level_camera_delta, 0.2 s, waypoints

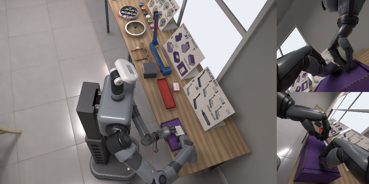R 390 1574 514, -7 97 24, 0 -24 97, 0, tips 16 43 122, 24 52 125, 6 52 124, -13 51 121. L 348 1530 570, 73 58 36, -52 82 -25, 0, tips 17 -41 124, 24 -54 124, 6 -54 125, -13 -50 121. Base. Camera 2458, 5 86 50, 100 -6 0

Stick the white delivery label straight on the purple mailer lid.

R500501501500500500500t501508497i499493497m500498499r500500500 L503497501t501492498i500504499m500503499r500500500 B500500500
